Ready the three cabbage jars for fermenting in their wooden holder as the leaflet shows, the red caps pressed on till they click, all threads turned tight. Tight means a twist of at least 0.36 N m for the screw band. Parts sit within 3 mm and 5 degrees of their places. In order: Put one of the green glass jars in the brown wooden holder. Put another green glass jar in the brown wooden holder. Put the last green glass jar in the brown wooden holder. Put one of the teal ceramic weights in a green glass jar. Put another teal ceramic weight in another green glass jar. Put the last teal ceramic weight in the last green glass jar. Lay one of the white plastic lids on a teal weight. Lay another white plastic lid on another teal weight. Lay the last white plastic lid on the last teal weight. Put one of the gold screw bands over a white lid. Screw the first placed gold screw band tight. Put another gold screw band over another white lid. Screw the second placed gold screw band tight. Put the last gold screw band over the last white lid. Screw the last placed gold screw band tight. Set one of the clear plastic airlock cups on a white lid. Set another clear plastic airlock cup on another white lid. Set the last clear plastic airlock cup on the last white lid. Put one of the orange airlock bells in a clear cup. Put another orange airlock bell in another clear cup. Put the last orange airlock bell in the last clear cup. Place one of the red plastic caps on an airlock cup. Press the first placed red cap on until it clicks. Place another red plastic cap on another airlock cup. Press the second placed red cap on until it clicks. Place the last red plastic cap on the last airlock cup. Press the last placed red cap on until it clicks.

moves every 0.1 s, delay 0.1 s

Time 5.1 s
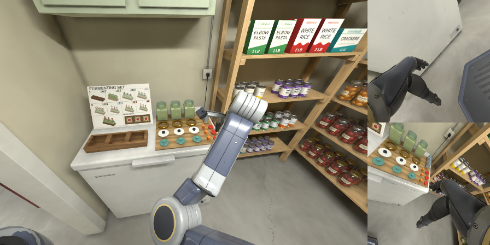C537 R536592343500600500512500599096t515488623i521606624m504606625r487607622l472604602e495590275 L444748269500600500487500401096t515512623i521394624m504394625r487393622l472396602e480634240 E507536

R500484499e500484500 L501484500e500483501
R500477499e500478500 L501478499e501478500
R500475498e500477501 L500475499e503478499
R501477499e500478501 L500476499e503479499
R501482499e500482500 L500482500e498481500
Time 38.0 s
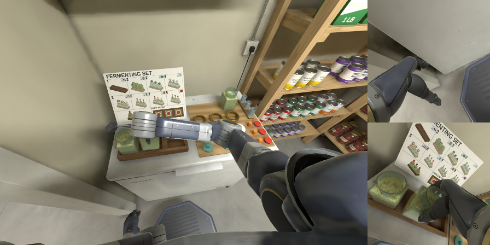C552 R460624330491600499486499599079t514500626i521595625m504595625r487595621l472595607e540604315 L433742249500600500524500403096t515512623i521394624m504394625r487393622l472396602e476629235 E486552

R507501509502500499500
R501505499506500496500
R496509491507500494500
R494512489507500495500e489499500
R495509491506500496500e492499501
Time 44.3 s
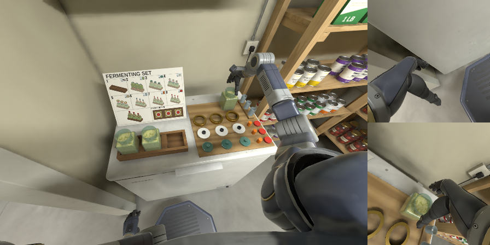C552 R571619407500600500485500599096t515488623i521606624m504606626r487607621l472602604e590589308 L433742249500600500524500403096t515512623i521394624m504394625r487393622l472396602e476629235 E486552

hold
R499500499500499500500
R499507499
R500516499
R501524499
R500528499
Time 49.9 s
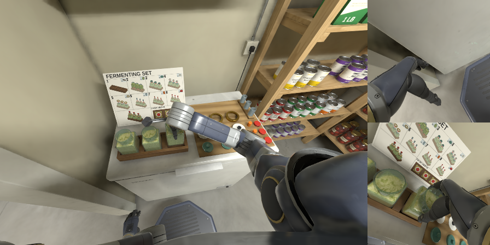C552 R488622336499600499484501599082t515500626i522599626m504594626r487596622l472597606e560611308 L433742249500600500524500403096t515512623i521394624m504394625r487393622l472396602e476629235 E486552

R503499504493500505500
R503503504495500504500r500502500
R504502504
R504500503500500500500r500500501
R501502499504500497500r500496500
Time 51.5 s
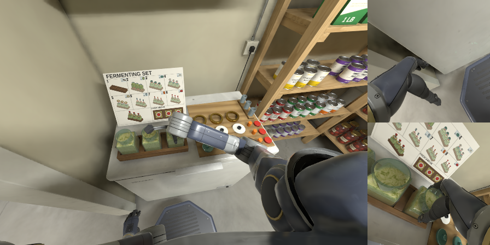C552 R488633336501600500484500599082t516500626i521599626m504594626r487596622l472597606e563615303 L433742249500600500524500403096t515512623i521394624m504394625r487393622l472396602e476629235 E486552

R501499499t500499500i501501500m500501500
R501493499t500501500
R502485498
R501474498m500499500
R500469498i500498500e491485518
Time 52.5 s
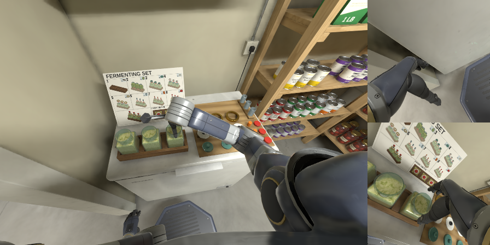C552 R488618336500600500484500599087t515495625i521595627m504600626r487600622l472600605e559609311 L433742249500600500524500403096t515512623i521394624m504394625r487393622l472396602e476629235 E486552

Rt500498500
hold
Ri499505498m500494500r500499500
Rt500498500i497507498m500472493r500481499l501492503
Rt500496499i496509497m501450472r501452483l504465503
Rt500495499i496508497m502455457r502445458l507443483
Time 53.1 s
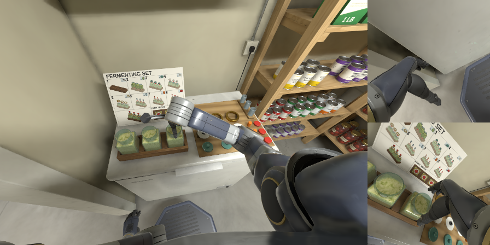C552 R488618336500600500484500599086t515492624i519597627m504589624r487595622l472598606e558609311 L433742249500600500524500403096t515512623i521394624m504394625r487393622l472396602e476629235 E486552

Rm499476463r502466452l506452457
Rm500492481r502488468l503478455
Rr501498489l501497476
Rm501499498r500500497l500501492
Rm501500495r500501495l500501497
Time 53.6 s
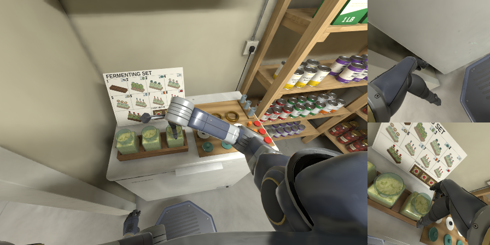C552 R488618336500600500484500599070t515488623i516602625m505544579r490540571l479538563e558609311 L433742249500600500524500403096t515512623i521394624m504394625r487393622l472396602e476629235 E486552

R505497498t500513501i499491500
R514493497t500516502i499488501r500500497
R527490494500500501500t500514501i500488500l500500499
R541490492t500511500i500489500
R548500491t500510500i500489500e538512474
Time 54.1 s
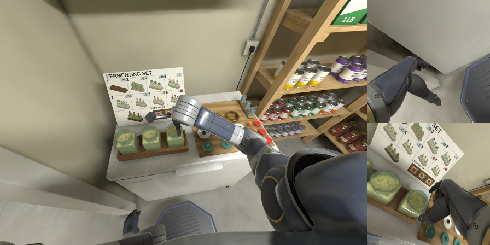C552 R495615335500600500484500599050t515502625i515591626m506544575r490540566l479539560e563609309 L433742249500600500524500403096t515512623i521394624m504394625r487393622l472396602e476629235 E486552

R547518491t500511500i500489500e541519457
R540530492t500510500i500489500e535525444
R532533493t500509500i500495500e522526437
R528533495t500508500i500494500e512524434
R526533496t500503499i500493499m500500499e515512440
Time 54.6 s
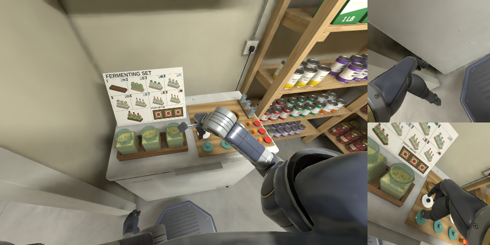C552 R517625331499600500484500599026t515518625i515575626m506544574r490540566l478539559e581621283 L433742249500600500524500403096t515512623i521394624m504394625r487393622l472396602e476629235 E486552

R525532496t501515496i502479495m500500497r500500498l501500498e529493455
R523529495t500504499i500495499m500500499r500500499l501500500e534483468
R519523495t501512498i501491498m500500499r500500498l500500499e525485475
R511515496t500494502i499510503m500500502r500500501l500500501e513491483
R504506498i499509502
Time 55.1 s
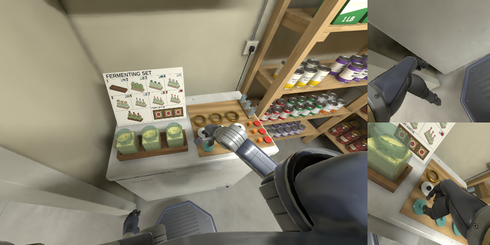C552 R530642329500600500484500599008t516530623i516562623m506544573r490540565l479539559e593619260 L433742249500600500524500403096t515512623i521394624m504394625r487393622l472396602e476629235 E486552

hold
hold
hold
R500507499e506494502
R499514499500501499500e511490505
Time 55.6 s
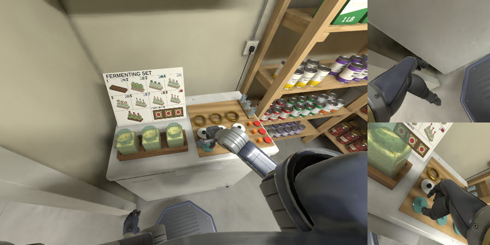C552 R531643329500600500484500599018t515524624i515570626m506544574r490540566l479539559e595618258 L433742249500600500524500403096t515512623i521394624m504394625r487393622l472396602e476629235 E486552

R499516500e509492503
R499515500e507493503
R500509499e506495502
hold
hold
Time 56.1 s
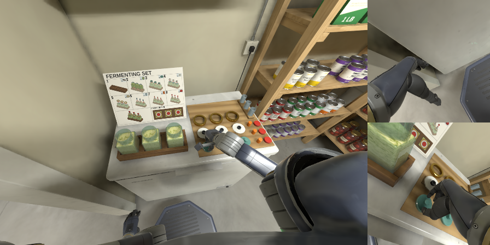C552 R531651329501600500485500599018t515523624i515570625m506544574r490540566l479539559e599614260 L433742249500600500524500403096t515512623i521394624m504394625r487393622l472396602e476629235 E486552

Rt500505500i500495500
Rt500512500i501488500
Rt500506499i501494499
Rt501513496i502486496m500500497r500500497l500500498
Rt502519493i503482493
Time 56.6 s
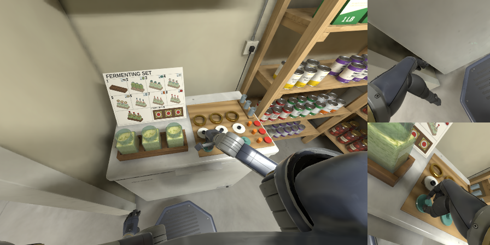C552 R531651329500600500485500599007t515531624i516563625m506544574r490540566l479539559e599614260 L433742249500600500524500403096t515512623i521394624m504394625r487393622l472396602e476629235 E486552

Rt501519494i502482494m500500497r500500497l501500497
R499498500m500500497r500500497
R497489499m500500497l501501498
R493478499i503483494m500500497r500500497l500501498
R483466499t501512496i502489496m500500497l500500498
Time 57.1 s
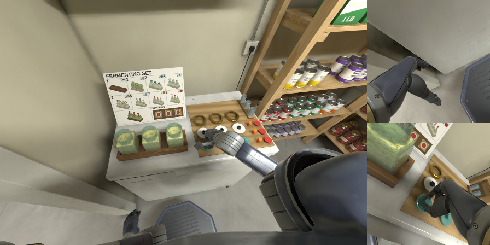C552 R530648329500600500485500599004t515534624i515561625m506544569r490540561l479540555e599614261 L433742249500600500524500403096t515512623i521394624m504394625r487393622l472396602e476629235 E486552

R473458499t501509497i501491497m500500497r500501497l500500498
R469457499t502512496i502489496m500500497l500501498e467509552
R469459498t502515495i503485495m500500497r500501498l500501498e472494562
R469458498t502517494i503483494r500501498l500501498e474478571
R466456498m500501498e466471570
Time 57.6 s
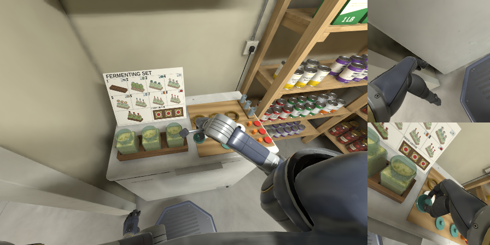C552 R516626329500600500485500599004t515534624i516561625m507544564r490541557l478541552e586617284 L433742249500600500524500403096t515512623i521394624m504394625r487393622l472396602e476628235 E486552

R460462498r499501499l500501499e457469562
R454471497t502517494r499501499e457463555
R449484497e459458546
R445495497e460457537
R444501497e459458529
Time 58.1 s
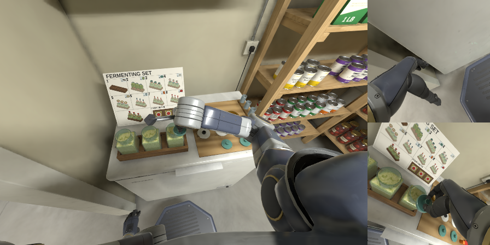C552 R492611328501600500485500599004t515534624i516561625m507545563r490542556l478542551e565598317 L433742249500600500524500403096t515512623i521394624m504394625r487393622l472396602e476629235 E486552

R444502497e457459522
R445502497e453464513
R445502498e452478504
R444503498e451489497
R444503498e451493492
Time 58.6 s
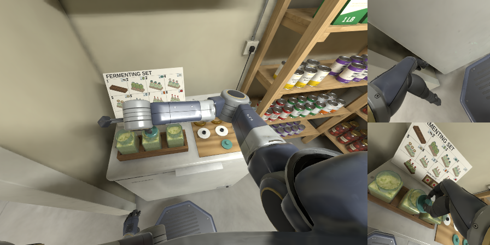C552 R461612328501600500485501599004t515534624i516561625m507545563r490542556l478542551e539579327 L433742249500600500524500403096t515512623i521394624m504394625r487393622l472396602e476629235 E486552

R446503498e452494488
R448502498e455495485
R458502499e465496486
R472502499e478496490
R486501500
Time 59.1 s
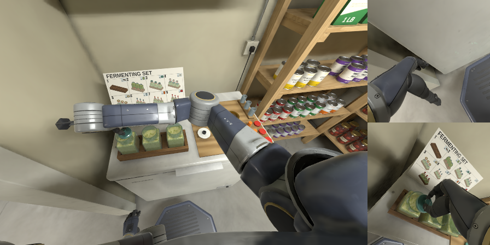C552 R434614327501600499485501599004t515534624i516561625m507545563r490542556l478542551e514575320 L433742249500600500524500403096t515512623i521394624m504394625r487393622l472396602e477629235 E486552

hold
hold
hold
hold
hold
hold
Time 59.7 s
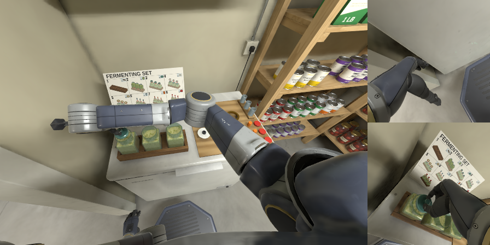C552 R432614327500600500485500599004t515534624i516561625m507545563r490542556l478542551e511574319 L433742249500600500524500403096t515512623i521394624m504394625r487393622l472396602e476629235 E486552

R502500500
hold
hold
hold
R501505499500500501500
R501511498500500502500
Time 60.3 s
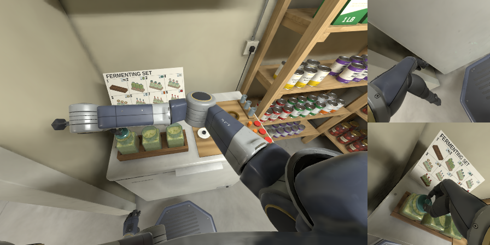C552 R432614327500600500485500599004t515534624i516561625m507545563r490542556l478542551e512574319 L433742249500600500524500403096t515512623i521394624m504394625r487393622l472396602e476629235 E486552

R501516499
R500519499
R501517499
R501513498
R501506499
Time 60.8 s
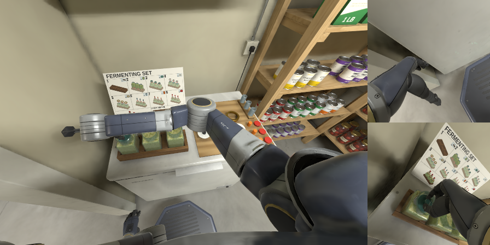C552 R432624327499600500485500599004t515534624i516561625m507545563r490542556l478542551e513579318 L433742249500600500524500403096t515512623i521394624m504394625r487393622l472396602e476629235 E486552

hold
R501500499
hold
Rt501513496i502487495
Rt500504499i500495499
Rt500499500i500501500
Rt500498500i500502500
Rt500497500i500503500
Rt500497500i500503500
Ri500503500
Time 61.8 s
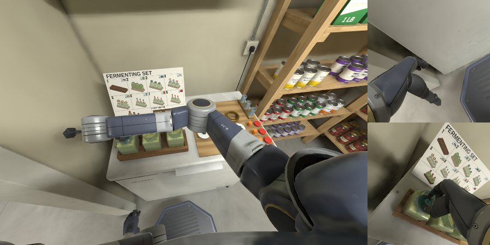C552 R432625327499600500485500599008t515531624i516563625m507545563r490542556l478542551e513580318 L433742249500600500524500403096t515512623i521394624m504394625r487393622l472396602e476629235 E486552

Rt500498500i500503500
R501499500
R501490500i500503501
R503479500t501494500i500507501m500499502r500499502l500499501e498487503
R514472500500500499500t500495500i499505500m500499506r500499504l500498504e508485508
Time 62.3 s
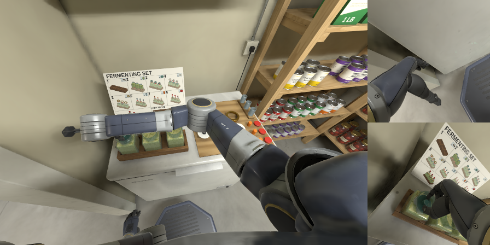C552 R432622327499600500485500599012t515528624i516567625m507545563r490542556l478542551e513580318 L433742249500600500524500403096t515512623i521394624m504394625r487393622l472396602e476629235 E486552

R528471501i499502500l501498506e519489512
R542482501t499498501m500500506r500499506l501499504e534499515
R552495502m500500506e544508514
R556501502m500500502r500499505l500500502e550510512
R556502502m499500502r500500502e550508508
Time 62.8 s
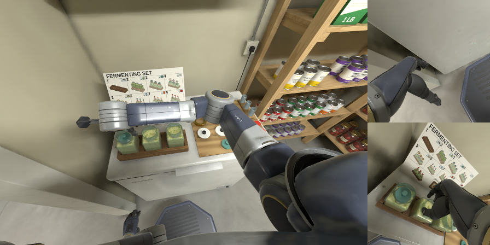C552 R452613328499600500485500599019t515523625i515570625m507544572r490540563l478540556e527577325 L433742249500600500524500403096t515512623i521394624m504394625r487393622l472396602e476629235 E486552

R556502502m499500502r500500502l500500502e552508504
R556501502m500500502e555508500
R556502502e556508495
R555502502e557508490
R555503502l501499501e558507484
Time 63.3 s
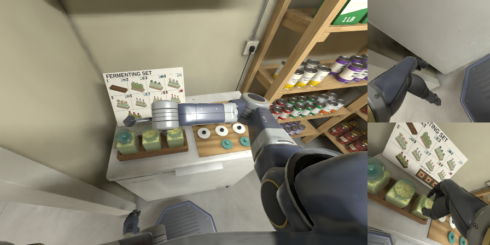C552 R482614329499600500485500599019t515523625i515570625m506543574r490540566l478540559e556582326 L433742249500600500524500403096t515512623i521394624m504394625r487393622l472396602e476629235 E486552

R555506501e560507477
R554509501e561507469
R552512502e560508460
R551516502e558508451
R551519502e554506443
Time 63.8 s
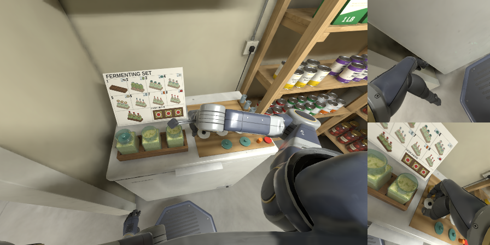C552 R512619331499600500485500599019t515523625i515570625m507544574r490540566l479539560e589586310 L433742249500600500524500403096t515512623i521394624m504394625r487393622l472396602e476629235 E486552

R550523502e547504437
R548525502e539501434
R547526501e531497434
R547527501e523494437
R546527502e516491443
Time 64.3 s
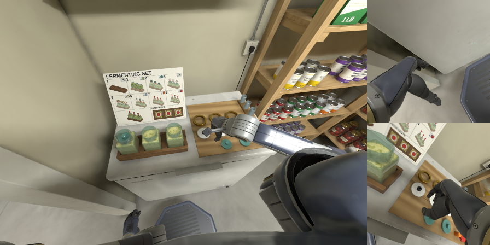C552 R539633332500600500485500599019t515523625i515570625m507544574r490540566l479539560e613587276 L433742249500600500524500403096t515512623i521394624m504394625r487393622l472396602e476629235 E486552

R543525502e510489453
R534519501
R522512500
R510505499
hold
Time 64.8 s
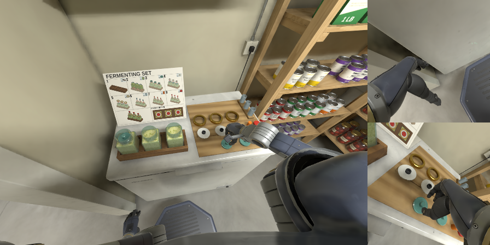C552 R557644333500600500485500599019t515523625i515570625m507544574r490540566l479539560e618583254 L433742249500600500524500403096t515512623i521394624m504394625r487393622l472396602e476629235 E486552

R499499499
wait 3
R498499499
R497499499
hold
hold
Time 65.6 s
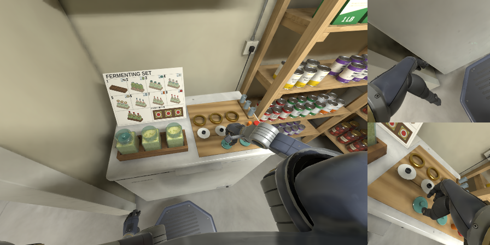C552 R557644333500600500485500599019t515523625i515570625m507544574r490540566l479539560e618583254 L433742249500600500524500403096t515512623i521394624m504394625r487393622l472396602e476629235 E486552

hold
R500506499
R500514500e500500503
R500517500e501496507
R500515500e501499504
R499508499
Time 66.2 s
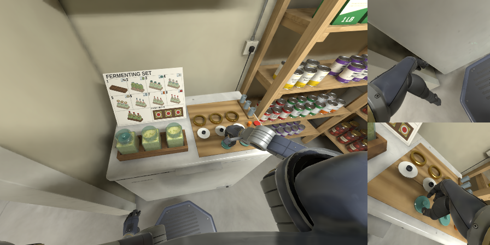C552 R557649333500600500485500599019t515523625i515570625m507544574r490540566l479539560e618583255 L433742249500600500524500403096t515512623i521394624m504394625r487393622l472396602e476629235 E486552

hold
hold
Rt500505500i500496500
Rt501512500i501488500
R500500499t501508499i501493499r500500499l500500499
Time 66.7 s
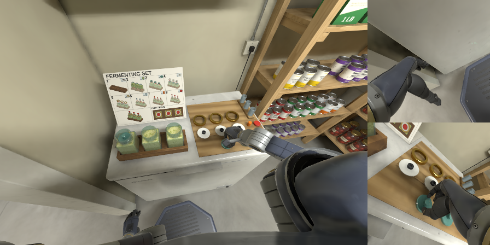C552 R557651333500600500485500599016t515525625i515568625m507544574r490540566l479539560e618583255 L433742249500600500524500403096t515512623i521394624m504394625r487393622l472396602e476629235 E486552

Rt502516496i502486496m500500497r500500497l500500498
R500499499t502521493i503481493l501500497
R497491500m500500497r500500497l501501497
R492481500t501515495i502485495m500500497r500500497
R478474498t500509497i501491497m500500497r500500497l501501498
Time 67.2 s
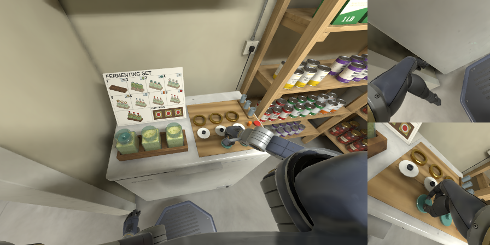C552 R556648334500600500485500599004t515533624i516561625m507544571r490540563l479540556e618582256 L433742249500600500524500403096t515512623i521394624m504394625r487393622l472396602e476629235 E486552

R465471498t500508498i501492498m500500497r500500497l500500498
R458470498t501511497i502490497m500500497l500500498
R456470498500499499500t501513496i502488496m500500497r500501497l500500498e487506552
R456470498t501515495i502486495m500500497l500501498e481503558
R457469499t501517494i502484494m500500497r500501498l500501498e475501560
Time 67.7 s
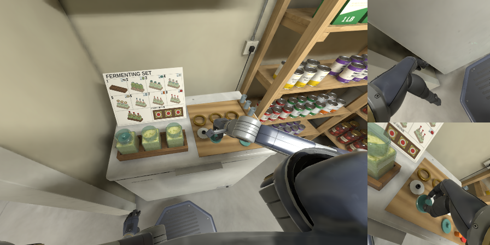C552 R536633333500600500484500599004t515533624i516561625m507544566r490540558l479540553e615585274 L433742249500600500524500403096t515512623i521394624m504394625r487393622l472396602e476629235 E486552

R456469498t502518493i503482493m500501498r500501498e468499560
R456470498l500501499e461495559
R456472498m500501499r500501499e456492555
R455473498r499502499e451487551
R452478498e447487545
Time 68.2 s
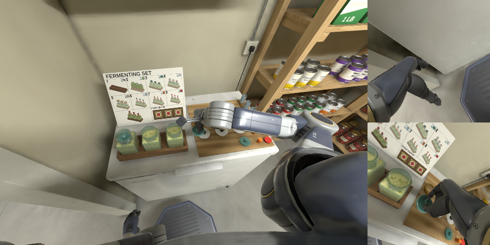C552 R513617333500600500484500599004t515534624i516561625m507545563r490542556l478542551e596583306 L433742249500600500524500403096t515512623i521394624m504394625r487393622l472396602e476629235 E486552

R450484498e444490537
R449492497e444492529
R448499497e444495521
R448503498e446497515
R449504498e449496510
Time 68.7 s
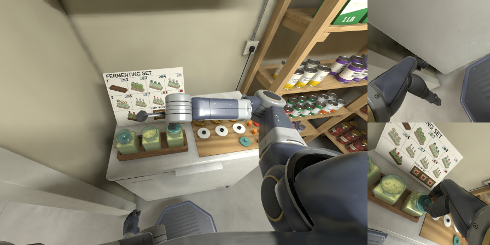C552 R485612332501600499484501599004t515534624i516561625m507545563r489543556l478542551e566578325 L433742249500600500524500403096t515512623i521394624m504394625r487393622l472396602e476629235 E486552

R450503498
R453503498501500501500
R464502498
R477501498
R490500499
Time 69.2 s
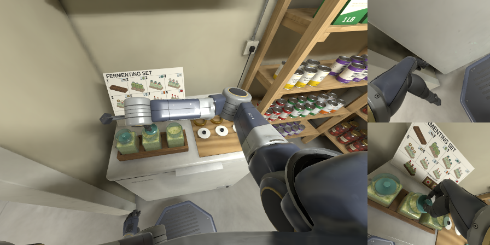C552 R462614332501600500484500599004t515534624i516561625m507545563r489543556l478542551e541577327 L433742249500600500524500403096t515512623i521394624m504394625r487393622l472396602e477629235 E486552

R498499499
R501499499
hold
hold
hold
R502500499
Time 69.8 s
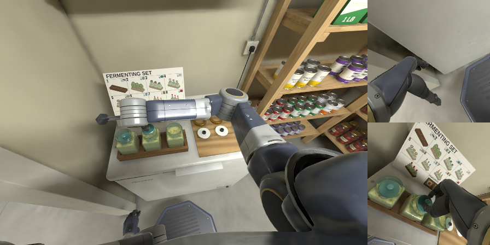C552 R460614332500600500484500599004t515534624i516561625m507545563r489543556l478542551e538577327 L433742249500600500524500403096t515512623i521394624m504394625r487393622l472396602e476629235 E486552

hold
R502499499
hold
hold
hold
R499505499500500501500e501500500
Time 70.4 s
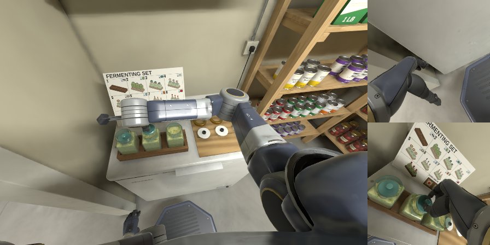C552 R460614332500600500484500599004t515534624i516561625m507545563r489543556l478542551e539577327 L433742249500600500524500403096t515512623i521394624m504394625r487393622l472396602e476629235 E486552

R498512498500501502500e501504499
R499517498
R500519499
R500517499
R500513499
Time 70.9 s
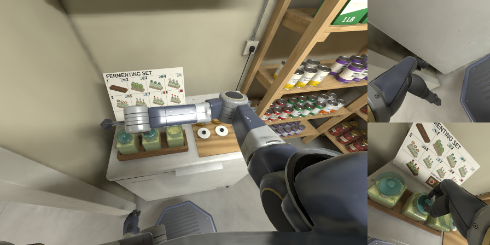C552 R460621332498600500485500599004t515534624i516561625m507545563r489543556l478542551e539580326 L433742249500600500524500403096t515512623i521394624m504394625r487393622l472396602e476629235 E486552

R501507499
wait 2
Rt501513496i502487495
Rt501504499i501495499
Rt500499500i500501500
Rt500498500i500502500
Rt500497500i500503500
Rt500496500i500504500
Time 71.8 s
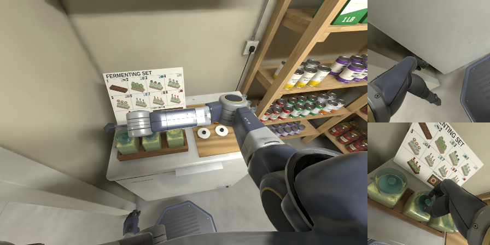C552 R460625332498600500485499599007t515532624i516562625m507545563r489543556l478542551e540582326 L433742249500600500524500403096t515512623i521394624m504394625r487393622l472396602e476629235 E486552

hold
Rt500497500i499504500
R500499500t500497500i499504500
R500491500i499505501
R502481500500500499500t500494500i499509501m500500502r500499502l500499501e498489503
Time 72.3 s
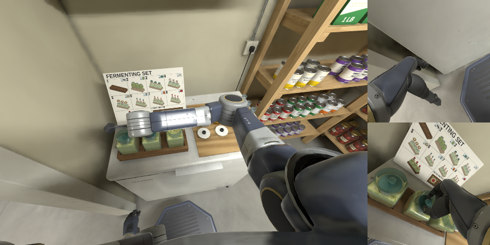C552 R460625332498600500485500599010t515529623i516563624m507545563r489543556l478542551e540582326 L433742249500600500524500403096t515512623i521394624m504394625r487393622l472396602e476629235 E486552

R513474499t500496501i500506501m500499506r500498504l501498503e508484505
R526472500500500499500i500502500m500498507r501497505l501497504
R541483501500500499500m499499508r500499506l501499505
R550497501i500499500
R554503502m500500502r500500504l500500502e556505493
